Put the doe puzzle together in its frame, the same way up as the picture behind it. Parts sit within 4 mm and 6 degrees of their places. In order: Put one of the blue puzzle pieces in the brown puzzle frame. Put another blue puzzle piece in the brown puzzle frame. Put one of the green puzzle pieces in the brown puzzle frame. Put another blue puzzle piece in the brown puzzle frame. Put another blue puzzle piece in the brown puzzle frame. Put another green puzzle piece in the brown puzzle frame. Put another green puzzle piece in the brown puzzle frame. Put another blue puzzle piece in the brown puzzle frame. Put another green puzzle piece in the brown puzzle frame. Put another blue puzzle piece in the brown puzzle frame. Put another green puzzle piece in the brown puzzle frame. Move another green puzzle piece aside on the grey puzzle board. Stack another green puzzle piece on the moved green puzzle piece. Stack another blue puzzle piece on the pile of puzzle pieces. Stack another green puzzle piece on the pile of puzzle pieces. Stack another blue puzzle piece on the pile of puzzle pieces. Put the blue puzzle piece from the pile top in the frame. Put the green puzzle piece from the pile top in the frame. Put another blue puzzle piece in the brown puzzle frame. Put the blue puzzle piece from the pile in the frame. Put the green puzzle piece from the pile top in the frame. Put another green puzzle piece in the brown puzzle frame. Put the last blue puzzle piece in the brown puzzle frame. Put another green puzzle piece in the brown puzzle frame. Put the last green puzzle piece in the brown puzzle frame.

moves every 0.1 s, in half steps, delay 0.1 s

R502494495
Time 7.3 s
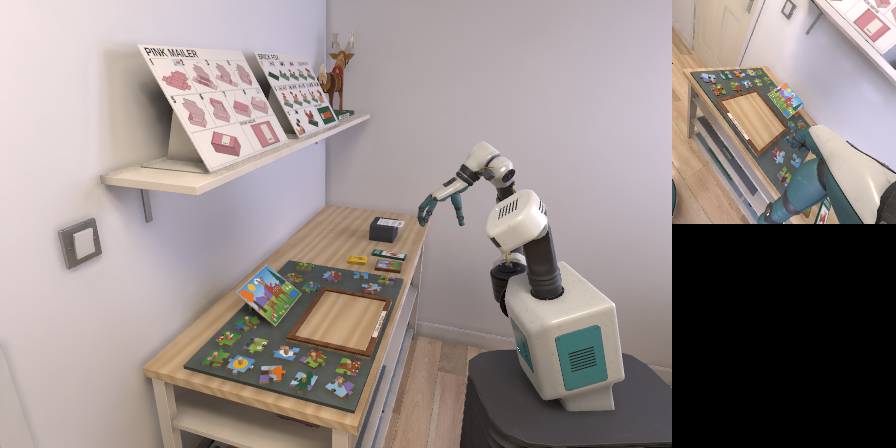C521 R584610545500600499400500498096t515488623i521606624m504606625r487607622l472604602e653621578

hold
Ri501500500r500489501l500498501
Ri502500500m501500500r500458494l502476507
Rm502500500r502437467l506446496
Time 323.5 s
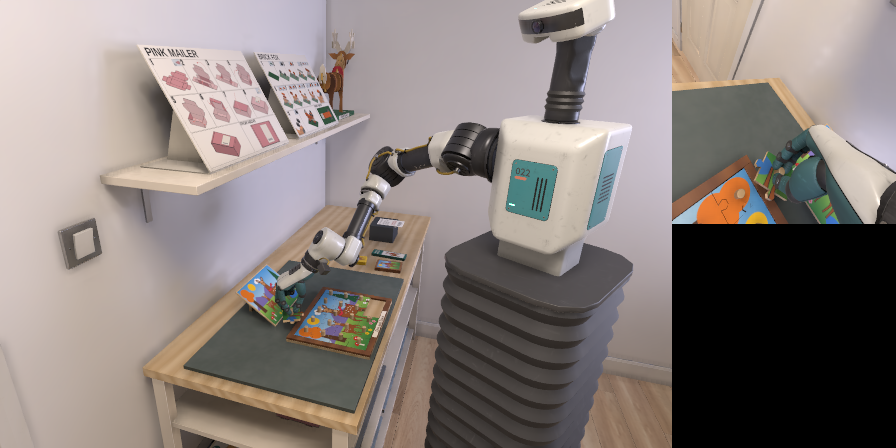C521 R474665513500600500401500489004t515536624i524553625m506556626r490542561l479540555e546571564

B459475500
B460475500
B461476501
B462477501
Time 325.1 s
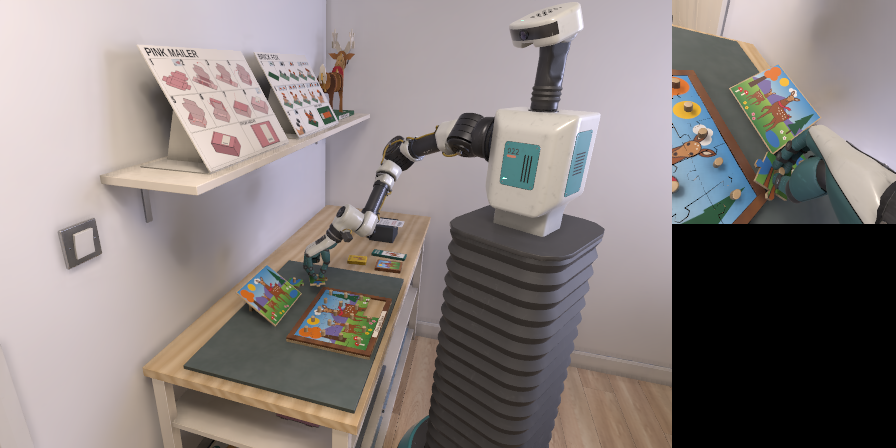C521 R490664563500600500401500489004t515536624i524553625m506556626r490542561l479540555e561571613

hold
hold
R505496479500494500500
R509496456500482500500
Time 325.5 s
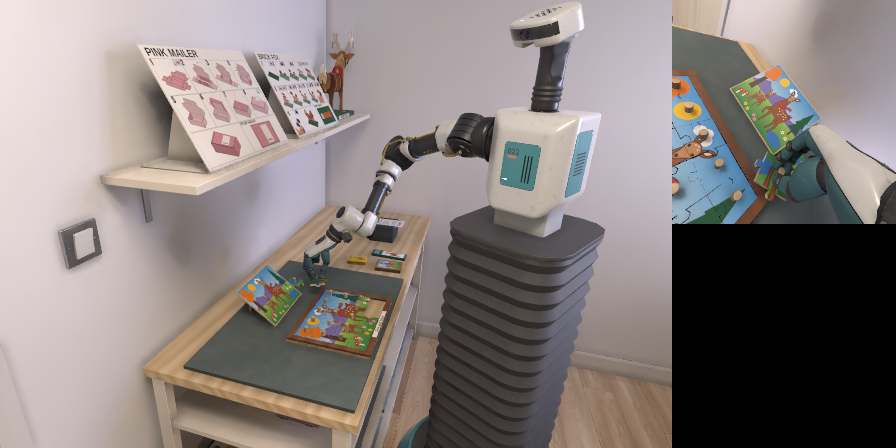C521 R490664562500600500401500489004t515536624i524553625m506556626r490542561l479540555e561571613

R517496436500454500500
R522498432500428500500
R524498440500418500500
R523498449500424500500t500506499
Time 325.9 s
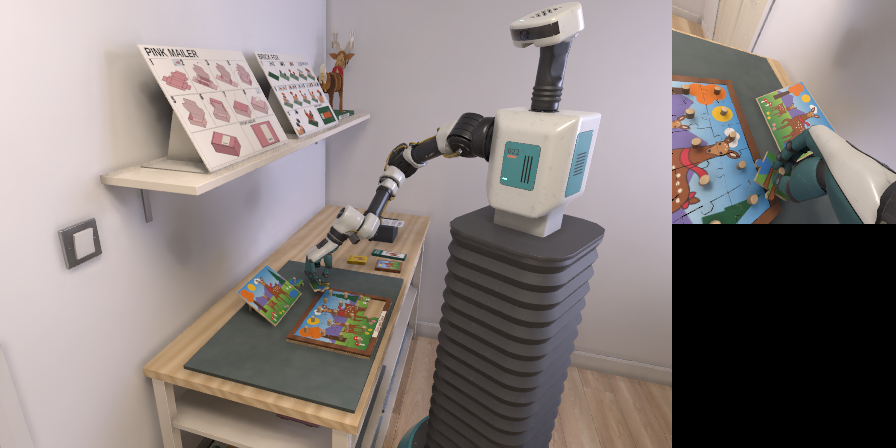C521 R492664552500600500407500462004t515536624i524553625m506556626r490542561l479540555e565578612

R523498459500432500500t500507499i499497499m500496498r500500499l500500499
R525498465500438500500
R527498471500442500500
R529498474500444500500r500500499
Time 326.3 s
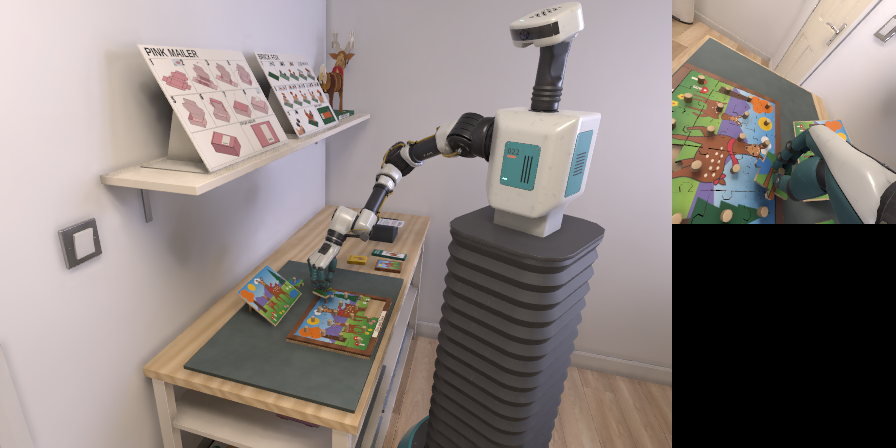C521 R497665544500600500435500424003t515536625i524552625m507556626r490542560l479540554e561576612

R528498477500444500500
R530498478502442499500
R536498476502438499500
R542498476500430500500
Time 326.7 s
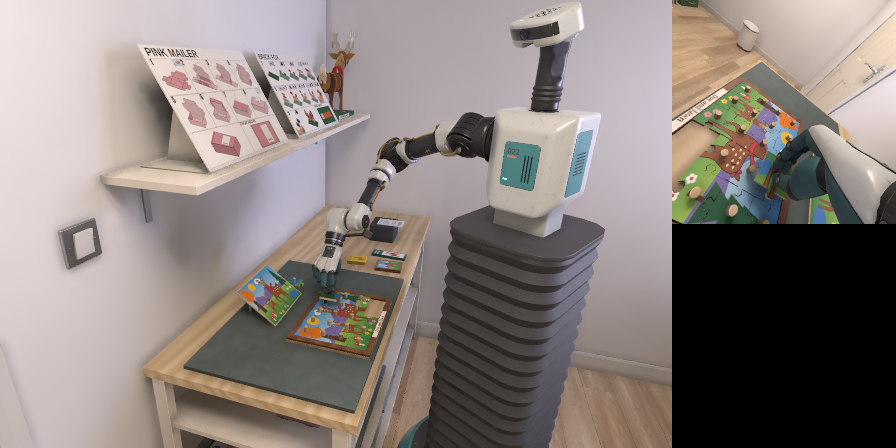C521 R502665539499600500468500405003t515536625i524553625m507556626r490542559l479540554e556573610

R550498475499420498500
R557498476499412498500
R562498477499406498500
R564500482502404499500
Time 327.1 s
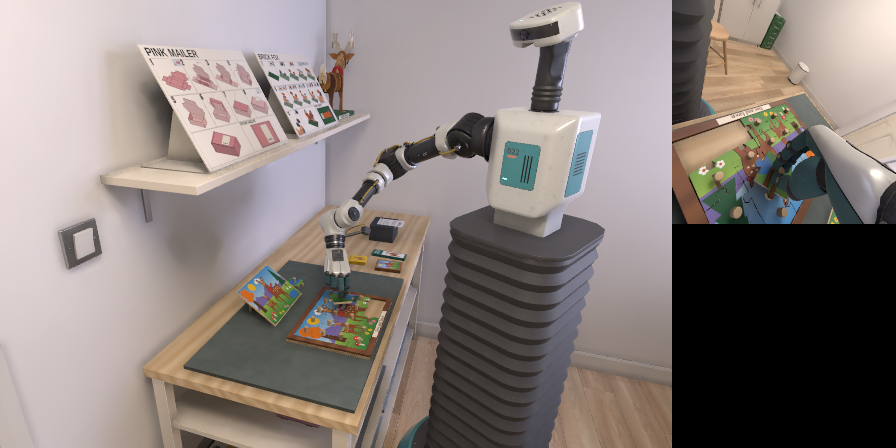C521 R511665535500600500520500402003t515536625i524553625m507556626r490542559l479540554e556580606

R565500486502404499500
R568500487502404499500
R568502487502414499500
R567504490502426499500
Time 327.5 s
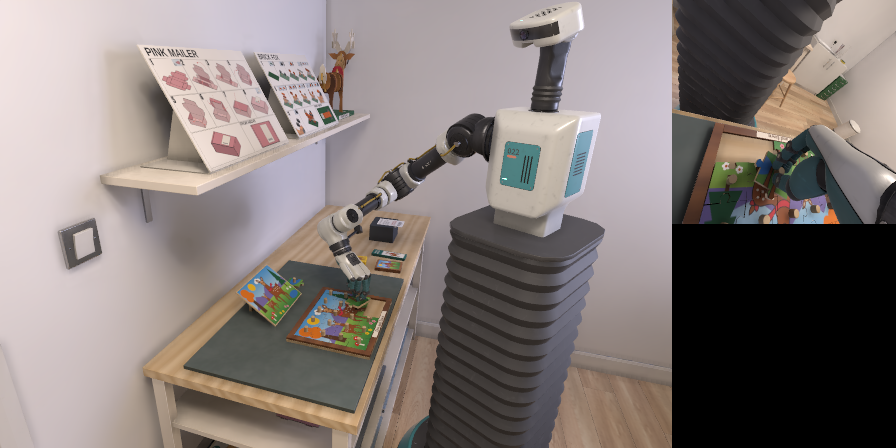C521 R524665532500600499575500434003t515536625i524553625m507556626r490542559l479540554e560597597

R551518494502452499500
R531530497502478499500
R513532500
R504518499
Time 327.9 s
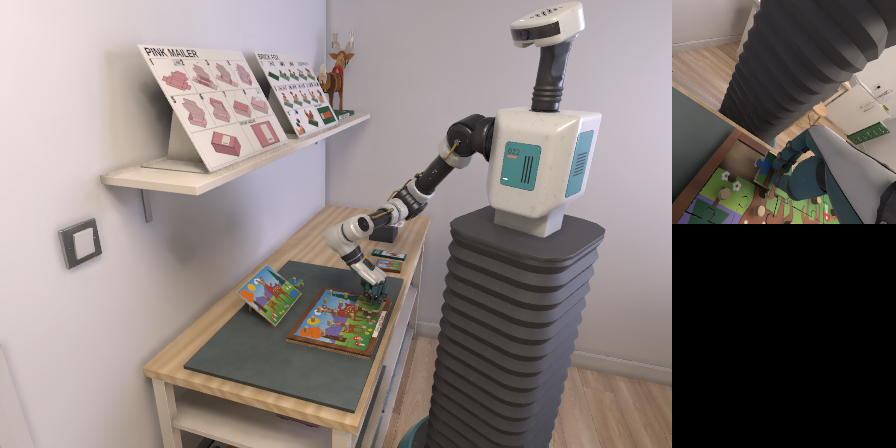C521 R534668530500600499593500464003t515536625i524553625m507556626r490542559l479540554e568609587

R499506498
hold
hold
hold
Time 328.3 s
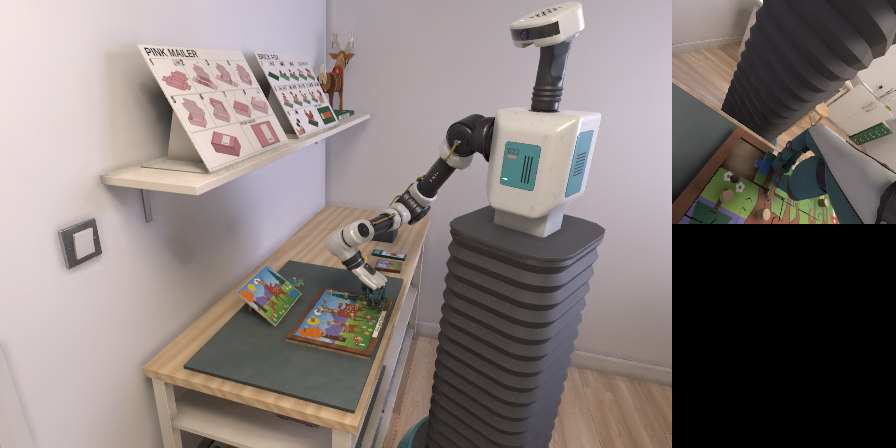C521 R534672530500600499594500465003t515536625i524553625m507556626r490542559l479540554e570611585

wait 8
R502500499501500502500
R502502499501500504500
R501504497
R499504498
R499504498
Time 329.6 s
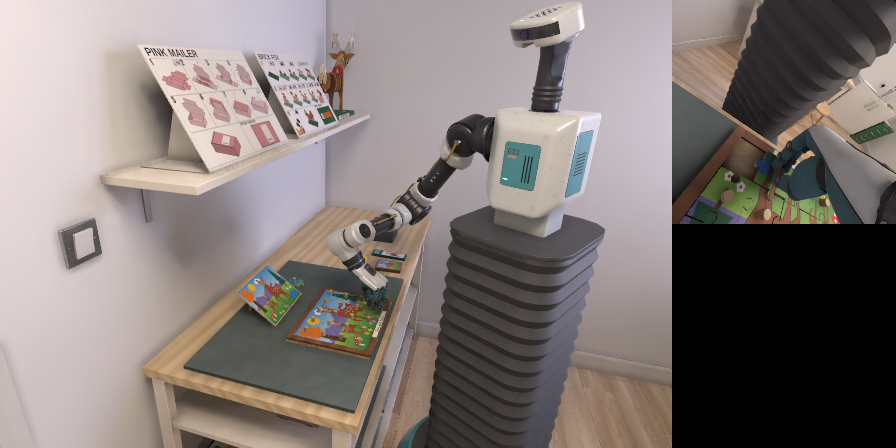C521 R534672530499600500594501465003t515536625i524553625m507556626r490542559l479540554e570611585

hold
R500500496
R503498497
R504498499
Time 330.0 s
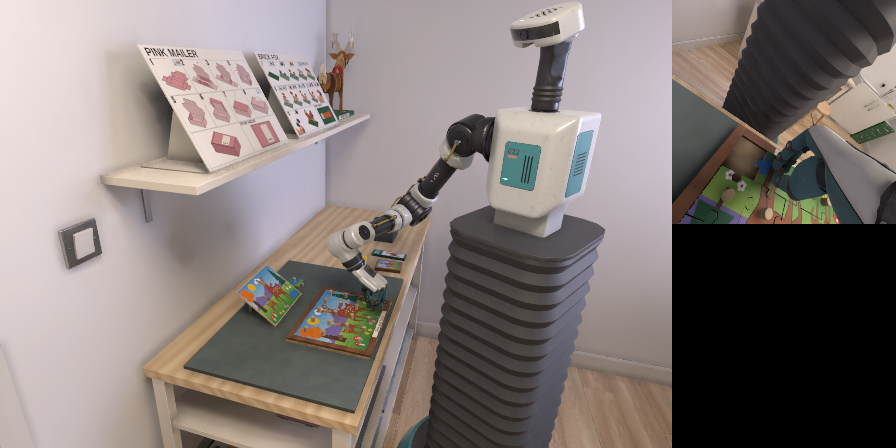C521 R534673530499600500594501465003t515536625i524553625m507556626r490542559l479540554e571612584

R503498501
R498498501
hold
R499498496
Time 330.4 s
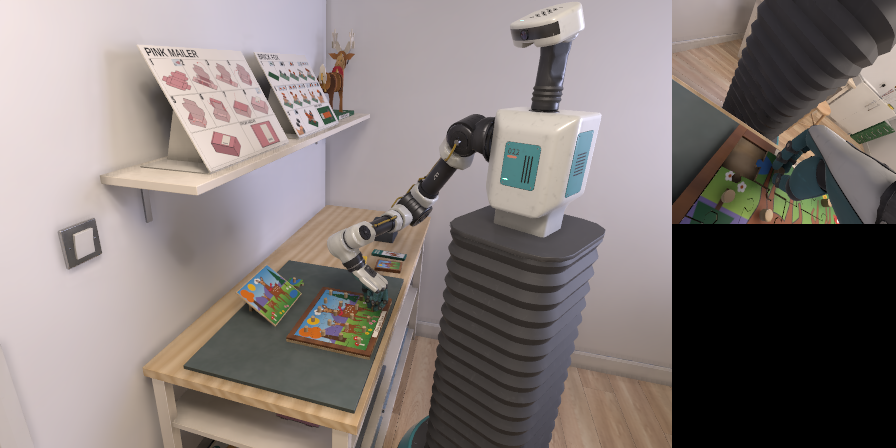C521 R535673530499600500594501465003t515536625i524553625m507556626r490542559l479540554e571612585

hold
R501502497
R502504499
R502504499
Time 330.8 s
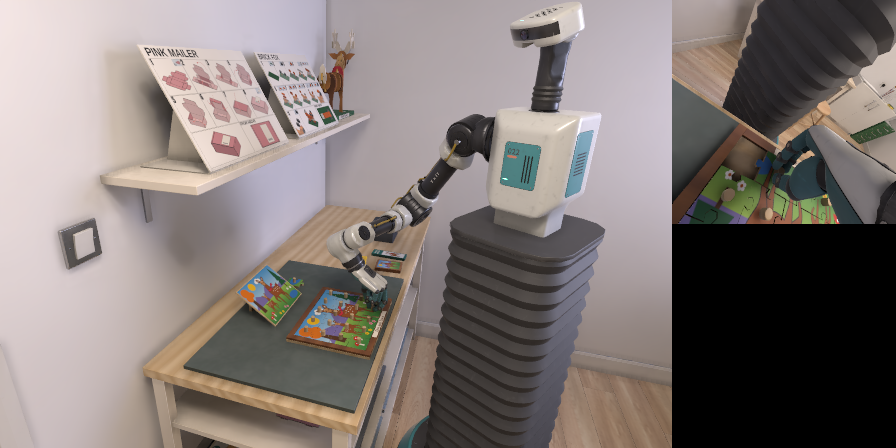C521 R534674530499600500594501465003t515536625i524553625m507556626r490542559l479540554e571612584

R501502497t501507498i499498499
R501500497
R501500497
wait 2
Rt501504499i500499500m500498500
Rt500501500i500499500m500499500
Rt500498500i500502500m500502500
Rt500496500i500504500m500504500
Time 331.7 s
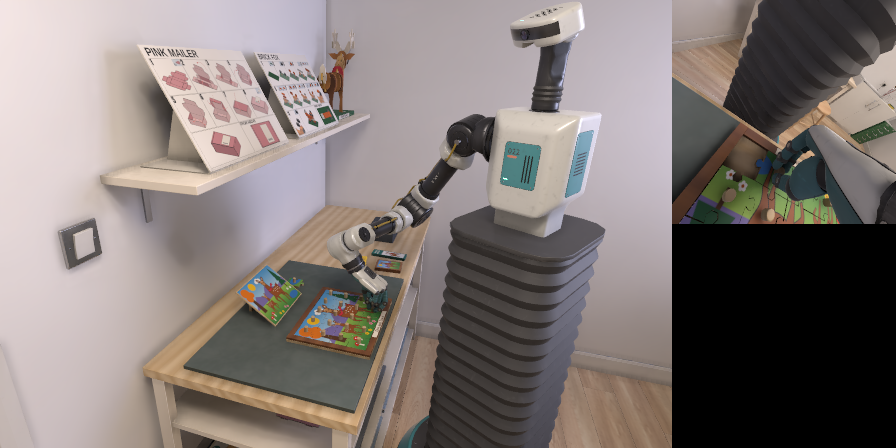C521 R534675530499600500594501465004t516536625i524553625m507556626r490542559l479540554e571613583

Rt500493499i500511500m500508499r500500501l500500501
Rt500493500i500512500m500509500r500499503l500499502
Rt500496500i500508500m500505500r500498503l501498503
Ri500503500r500498503l501498503
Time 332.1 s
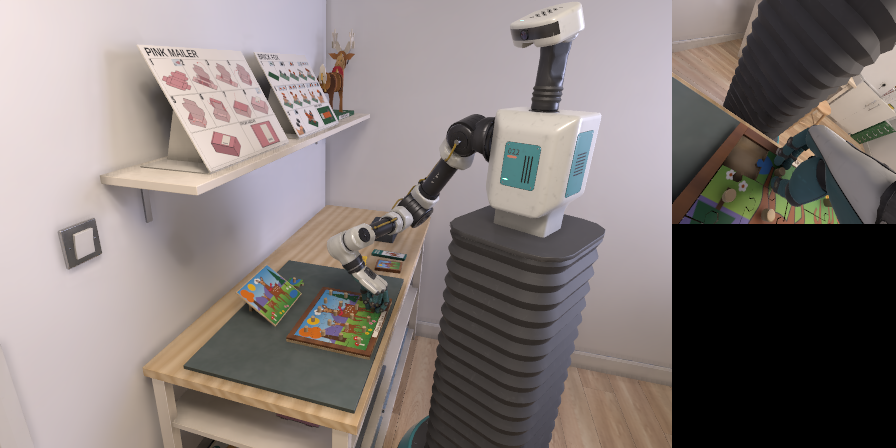C521 R534675530499600500594501465018t515529625i524562625m507564625r490541560l478540555e572613583

R499488498t500501500r500499503
R496464500l500500502
R481452505500512500500r500500502
R450462514500542500500
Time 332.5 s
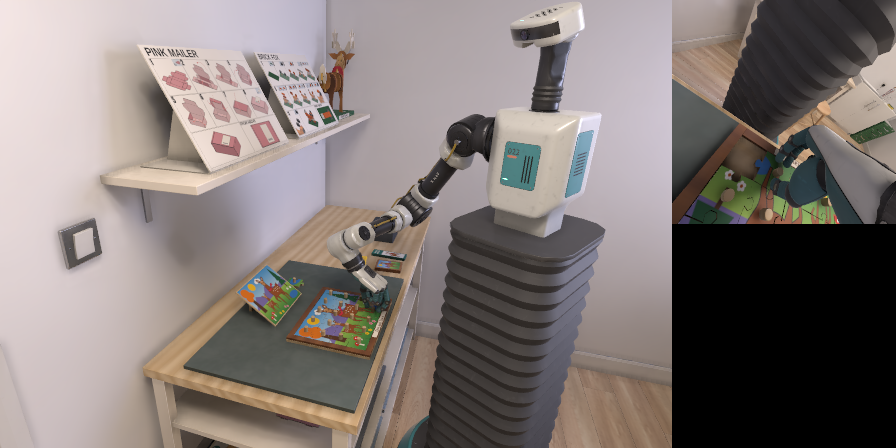C521 R534672530499600500594501465022t515529625i524565625m507566625r490539564l479538558e570612585

R427484523500570500500r500501501l500501501
R416494527500588500500r500501501
R416496527500596500500
R418496526498598501500
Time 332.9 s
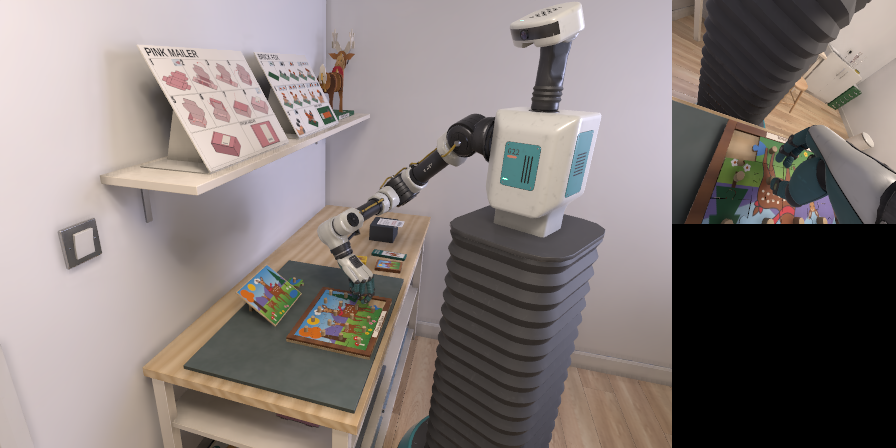C521 R522668534499600501573501432021t515529625i524565625m507565625r490540566l479539559e560597597

R421498528498600501500
R422500531498598501500
R425498532501596502500
R432498534501588502500
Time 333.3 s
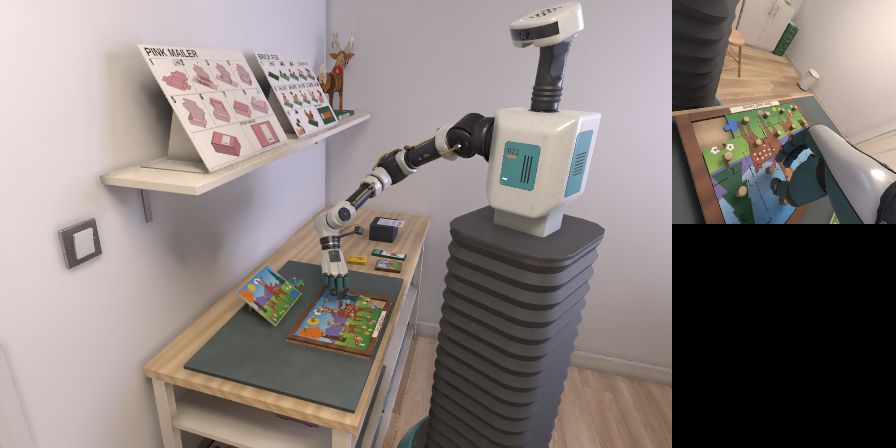C521 R506668540500600501515501401021t515529625i524565625m507565625r490540566l479539559e555580605

R439498531499580503500
R447498530499574503500
R454498530501568502500
R458498531501566502500
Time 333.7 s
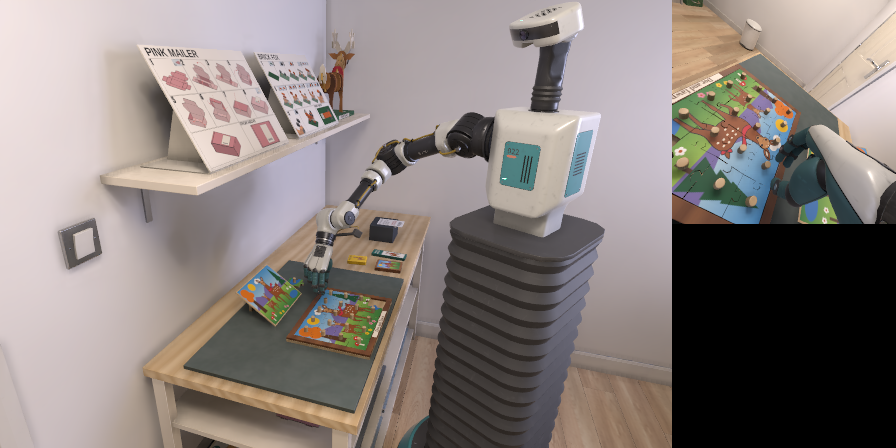C521 R493668547500600501460501408021t515529625i524565625m507565625r490540566l479539559e555574609

R459498533501564502500
R460498536499566503500
R458498541501572502500
R456498548501578502500
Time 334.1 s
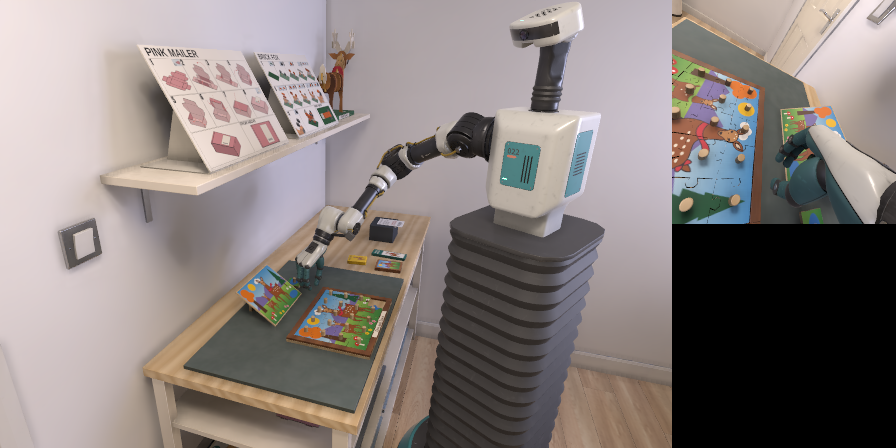C521 R486667552501600500429501430021t515529625i524565625m507565625r490540566l479539559e560579609

R455498555501584502500
R456498566501592502500
R456498572501594502500
R462498574503586501500
